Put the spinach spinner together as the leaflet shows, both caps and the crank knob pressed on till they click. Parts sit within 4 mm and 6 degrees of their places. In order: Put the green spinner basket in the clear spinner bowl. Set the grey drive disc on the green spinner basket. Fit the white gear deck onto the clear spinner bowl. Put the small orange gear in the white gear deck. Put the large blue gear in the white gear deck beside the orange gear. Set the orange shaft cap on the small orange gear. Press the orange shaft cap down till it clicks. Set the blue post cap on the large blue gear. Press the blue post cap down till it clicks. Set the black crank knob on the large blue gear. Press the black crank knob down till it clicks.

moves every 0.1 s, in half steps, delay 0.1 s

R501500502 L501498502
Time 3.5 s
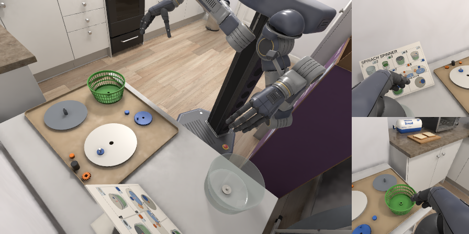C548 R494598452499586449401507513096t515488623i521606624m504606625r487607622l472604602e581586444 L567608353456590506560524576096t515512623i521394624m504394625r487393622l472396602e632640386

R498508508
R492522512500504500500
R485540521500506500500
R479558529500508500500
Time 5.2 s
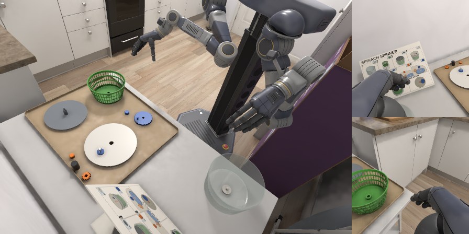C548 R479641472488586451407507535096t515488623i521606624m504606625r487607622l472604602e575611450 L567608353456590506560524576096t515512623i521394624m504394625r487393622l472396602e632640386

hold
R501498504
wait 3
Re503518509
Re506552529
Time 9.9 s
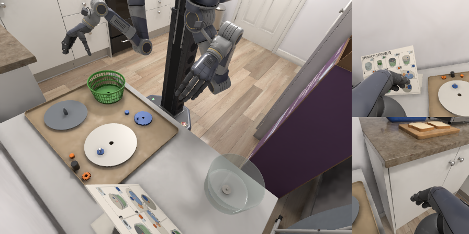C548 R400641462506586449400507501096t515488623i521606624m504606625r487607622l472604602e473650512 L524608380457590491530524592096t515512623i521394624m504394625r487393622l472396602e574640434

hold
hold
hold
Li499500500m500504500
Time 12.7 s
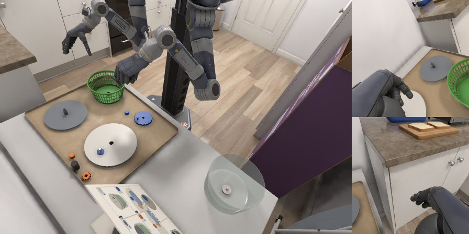C548 R401641461505586449400507501096t515488623i521606624m504606625r487607622l472604602e474650512 L467628404486599503588512545024t515481625i515427625m506457574r490460566l479461560e556634412

L438548573495532488500i500499500e455496484
L442548577495530488500e448498486
L445544571495528488500e446496486
L449538560497524491500e447492488
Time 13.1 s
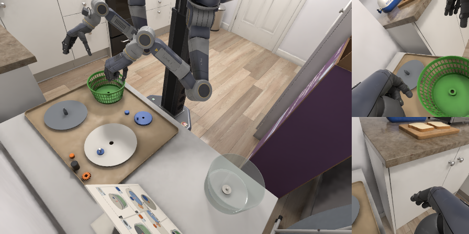C548 R401641461505586449400507501096t515488623i521606624m504606625r487607622l472604602e474650513 L454640420497600501597503523025t515481625i515426626m506456574r490460566l479461560e545633408

L452532550497514495500e452496494
L454528541
L462522530
L472516523
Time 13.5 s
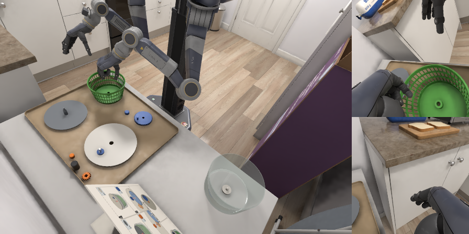C548 R401641461505586449400507501096t515488623i521606624m504606625r487607622l472604602e474650513 L444647430501600499599499514025t515481625i515426626m506456574r490460566l479461560e534632406

L486508512
hold
hold
L501498502
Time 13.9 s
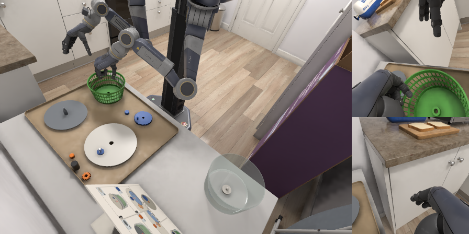C548 R401641461505586449400507501096t515488623i521606624m504606625r487607622l472604602e474650512 L441649432500600499599500514025t515481625i515426626m506456574r490460566l479461560e530632407

hold
L499504504500502500500
L498516506
L498530508502500501500
L495542509
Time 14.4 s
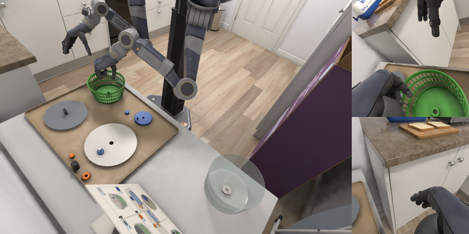C548 R401641461505586449400507501096t515488623i521606624m504606625r487607622l472604602e474650512 L440650432500600500599500513025t515481625i515426626m506456574r490460566l479461560e531633408

L496552507
L499554504e523518520
L501554502
L501552502
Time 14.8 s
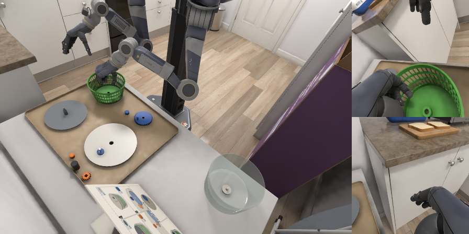C548 R401641461505586449400507501096t515488623i521606624m504606625r487607622l472604602e474650512 L439661434500600501599500513025t515481625i515426626m506456574r490460566l479461560e535638413

L501548502
L502536501
L502526501
L499520502
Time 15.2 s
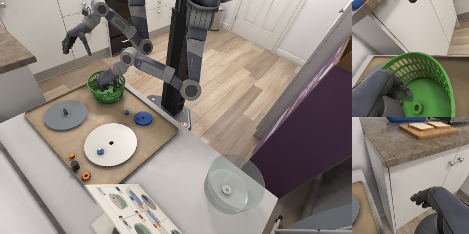C548 R401641461505586449400507501096t515488623i521606624m504606625r487607622l472604602e474650513 L440672434500600501599500513025t515481625i515426626m506456574r490460566l479461560e539641417

L499514502
hold
L502500501
Lt500496500i500503500
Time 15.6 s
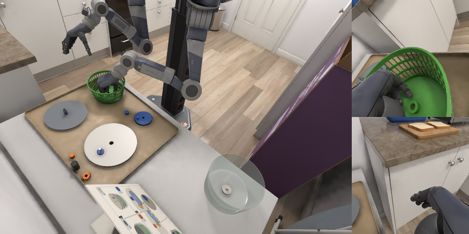C548 R401641461505586449400507501096t515488623i521606624m504606625r487607622l472604602e474650513 L439675434500600500599500513025t515481625i515426626m506456574r490460566l479461560e539642419

L502500501500502500500t500488500i500512500
Lt500487500i500513500
Lt500487500i501514500
Lt501494498i501506498
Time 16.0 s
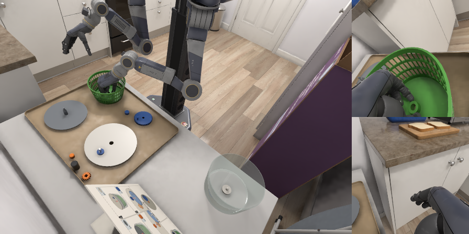C548 R401641461505586449400507501096t515488623i521606624m504606625r487607622l472604602e474650513 L439675434500600501599500513009t515471625i515436626m506456574r490460566l479461560e540642419

Lt501489496i502511496m500500497r500500497l500500498
Lt502483493i503516493l501500497
Lm500500497r500500497
Lt501483495i502516495m500500497r500500497l501499497
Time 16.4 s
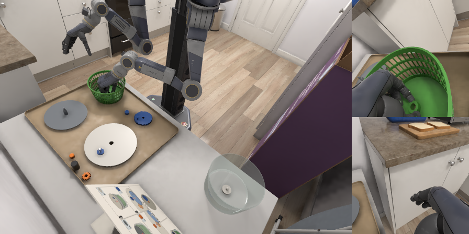C548 R401641461505586449400507501096t515488623i521606624m504606625r487607622l472604602e474650513 L439675434500600501599500513007t515470624i516438625m506456572r490460563l479461557e540642419

Lm500500497r500500497
Lt501485496i502514496m500500497r500500497l500500498
Lt501490497i501509497m500500497r500500497l500500498
Lt501492498i501506498m500500497l500500498
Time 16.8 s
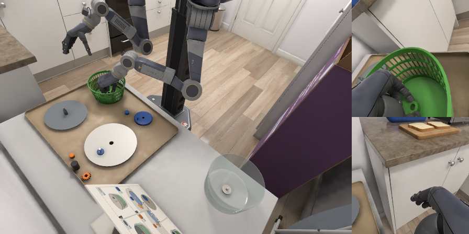C548 R401641461505586449400507501096t515488623i521606624m504606625r487607622l472604602e474650513 L439675434500600501599500513007t515470624i516438625m506456568r490460560l479460555e540642419

Lm500500497r500499498l500499498
Lt501492498m500500497
L501498502l500499499
Lm500499498r499499499l500499499
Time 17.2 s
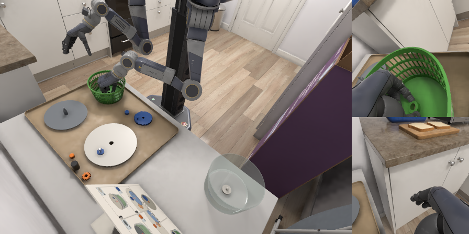C548 R401641461505586449400507501096t515488623i521606624m504606625r487607622l472604602e474650513 L440675434500600501599500513008t515470624i515438625m506456565r490459558l479459552e540642419

hold
hold
L502488501
L502474501
L506458493500496500500e493488481
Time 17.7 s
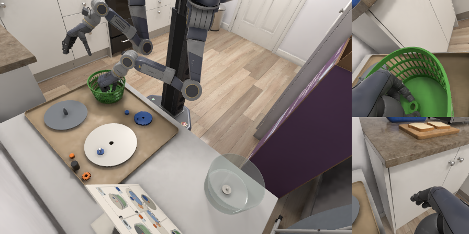C548 R401641461505586449400507501096t515488623i521606624m504606625r487607622l472604602e474650513 L440673434500600501599500513009t515470624i515437625m506455563r490458557l478458552e539642418

L514444481500492500500e497484476
L528442456500486500500t501491498i501509498r500499499
L541444431500478500500t501489497i501511497
L549448421500474500500t502487496i502513496
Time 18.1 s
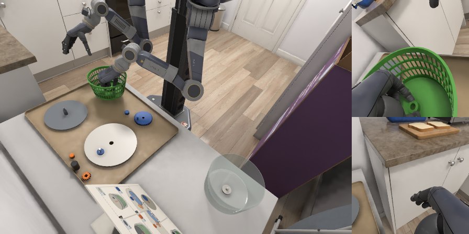C548 R401641461505586449400507501096t515488623i521606624m504606625r487607622l472604602e474650513 L445660424500600501597500523008t515470624i515437625m506455563r490458557l478458552e542639414

L549448419500474500500t501486496i502514495r500499499l500500499
L549450419500474500500t502484495i503516494e529482481
L551450419498476499500i503516494e530478478
L553452420498476499500e529478481
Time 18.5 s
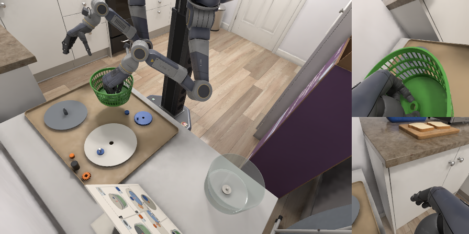C548 R401641461505586449400507501096t515488623i521606624m504606625r487607622l472604602e474650512 L456649406499600500591501542007t515469624i516439625m506455563r490457556l478458551e549636411

L553456420501476498500t502483495i502515495
L558460419501476498500
L562464418500474500500
L565472421500470500500e532486497
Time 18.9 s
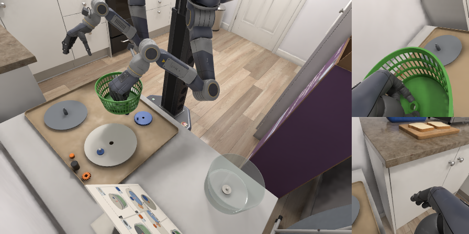C548 R401641461505586449400507501096t515488623i521606624m504606625r487607622l472604602e474650512 L469641387499600501581500559007t514469624i515438625m506455563r490457556l478458551e555632409

L567480422498468499500e534488500
L573488424498468499500e533494508
L578496427500468500500e533498516
L583498433500470500500t504484495e532500518
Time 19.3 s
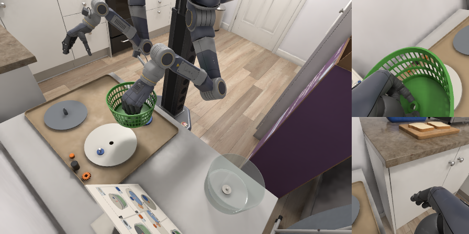C548 R401641461505586449400507501096t515488623i521606624m504606625r487607622l472604602e474650512 L482638372499600500567500575007t514469624i515438625m506455563r490457556l478458551e561631410

L584498435499472498500e530500517
L587498440499474498500e528498517
L588498443498474499500e528498517
L591498446500474500500e527496514
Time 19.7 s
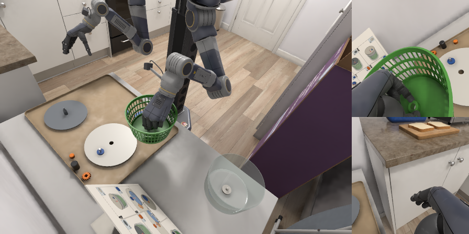C548 R401641461505586449400507501096t515488623i521606624m504606625r487607622l472604602e474650513 L501638357499600500549500587007t516469624i515438625m506455563r490457556l478458551e568631414

L593496446500474500500e526494512
L594496451498474499500e523494513
L597498456498472499500e523494513
L597498460498472499500
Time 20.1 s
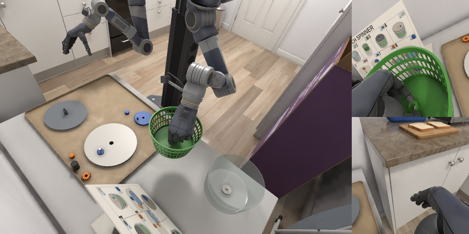C548 R401640461505586449400507501096t515488623i521606624m504606625r487607622l472604602e474650513 L522638345499600500531500595007t516469624i515438625m506455563r490457556l478458551e574630417

L599496461500474500500
L600496465501474498500
L601498468499474498500e522488509
L603498470498474499500e522486509
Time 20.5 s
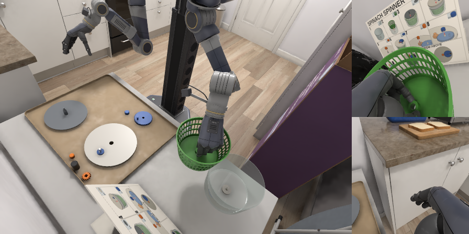C548 R401641461505586449400507501096t515488623i521606624m504606625r487607622l472604602e474650512 L544638336499600500510500599007t516469624i515438625m506455563r490457556l478458551e578628420

L603498470498474499500e520486504
L595504470500476500500e515486498
L585508467500478500500e510486495
L570512469498486499500e507486492
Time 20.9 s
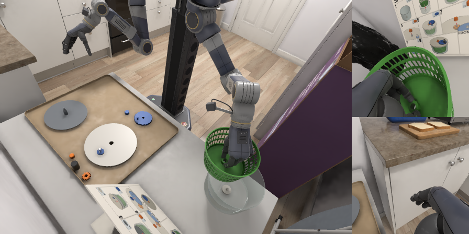C548 R401641461505586449400507501096t515488623i521606624m504606625r487607622l472604602e474650512 L567639328499600500491500600007t516469624i515438625m506455563r490457556l478458551e583625421

L555514470e507486492
L540512477
L527508485
L512502493
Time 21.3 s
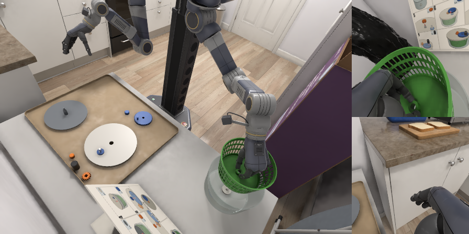C548 R401641461505586449400507501096t515488623i521606624m504606625r487607622l472604602e474650512 L578643321499600500487500599007t516469624i515438625m506455563r490457556l478458551e584622419

hold
L499498502
hold
hold
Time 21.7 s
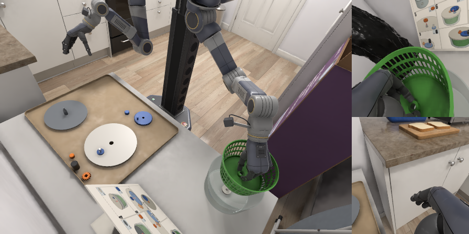C548 R401641461505586449400507501096t515488623i521606624m504606625r487607622l472604602e474650512 L579643320499600499487500599007t516469624i515438625m506455563r490457556l478458551e584622419

L496506499
L492516493501500498500
L492526493
L495534496500500500500
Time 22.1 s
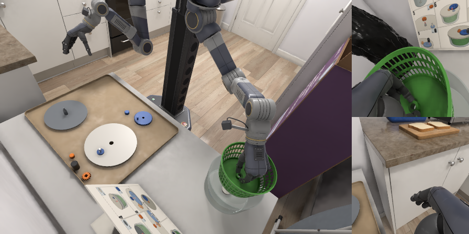C548 R401641461505586449400507501096t515488623i521606624m504606625r487607622l472604602e474650512 L578646319500600500487500599007t516469624i515438625m506455563r490457556l478458551e583622418

L498550499
L499564502
L501566504
L499560504
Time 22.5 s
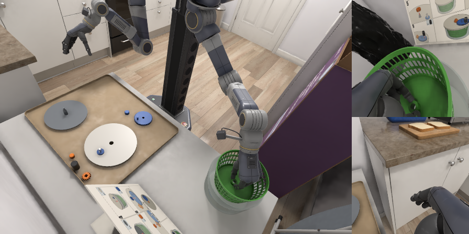C548 R401641461505586449400507501096t515488623i521606624m504606625r487607622l472604602e474650512 L578659319500600500487500599007t516469624i515438625m506455563r490457556l478458551e581626420

L499542502e496510507
L499526502
L501514502
L499510504
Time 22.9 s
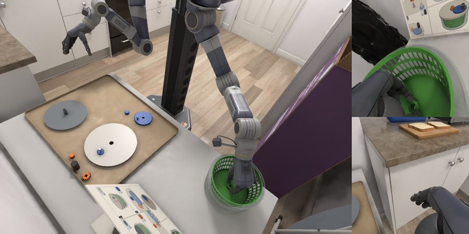C548 R401641461505586449400507501096t515488623i521606624m504606625r487607622l472604602e474650512 L577668319500600500487500599007t516469624i515438625m506455563r490457556l478458551e579629422

L499510504t501484495
L501512502
L499514502
L499516502
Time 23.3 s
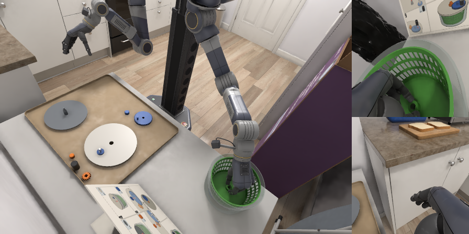C548 R401641461505586449400507501096t515488623i521606624m504606625r487607622l472604602e474650512 L577671319500600500487500599007t515469624i515438625m506455563r490457556l478458551e578630422

hold
L501500502
hold
hold
Lt501492498i501508498
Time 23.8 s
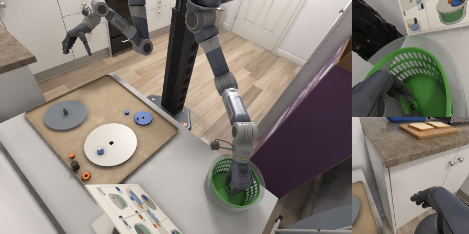C548 R401641461505586449400507501096t515488623i521606624m504606625r487607622l472604602e474650512 L578673319500600500487500599007t514469624i515438625m506455563r490457556l478458551e578631423

Lt499500500i500501500
Lt500502500i500498500
Lt500502500i500497500
Lt501503500i500496500
Lt501506500i500494500m500500502r500501502l500501501
Lt501506500i500493500m500499504r500503503l501502505
Lt501506500i500493500m500502508r500501505l501501504
Lt501504500m500502508r500501503l501502504
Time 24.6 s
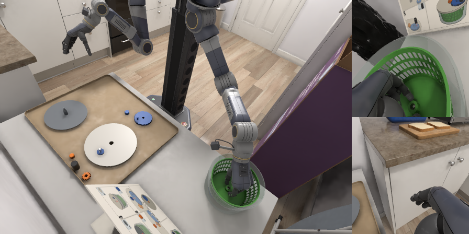C548 R401641461505586449400507501096t515488623i521606624m504606625r487607622l472604602e474650512 L578673319500600500487500599017t515475624i516432625m506455565r490458557l478460552e578631422

Li499496500m500501506r500499504l501501504
L499492502t500499500m500500504r500501506l500501505
L499480502t500491499i500506499m500499500r500501503l500500502
L499462502t501484497i502515498m500500497r500500499l500499498
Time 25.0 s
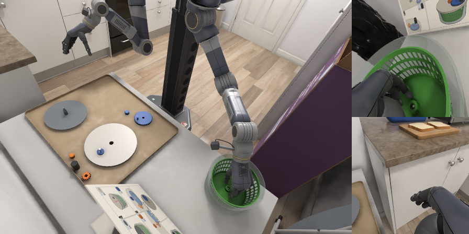C548 R401641461505586449400507501096t515488623i521606624m504606625r487607622l472604602e474650512 L577672319500600500487500599022t515478624i515427625m506457573r490459563l479461558e578631422

L499446502t501483496i502517497r500500497l501499497
L499426502t500504501i500497501m500500502r500500502l501500501
L499408502t499512503i499490502m500500502r500500502l500500502e522466482
L494398505m500500502r500500502e523460478
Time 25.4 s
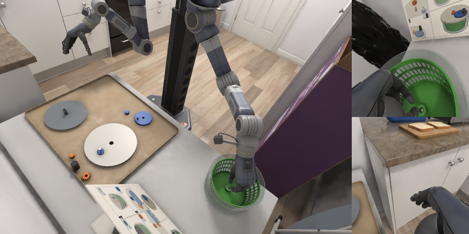C548 R401641461505586449400507501096t515488623i521606624m504606625r487607622l472604602e474650512 L577659319500600500487500599005t516467623i516437624m507457572r490460564l479461558e581626420

L485396508501500502500i499496501m500500501r500500501l500500501e518462476
L461418520502504507500t500501500i499500500e507478483
L428458533502508513500r500500501e494504498
L406486541502508515500t500499500e485522508
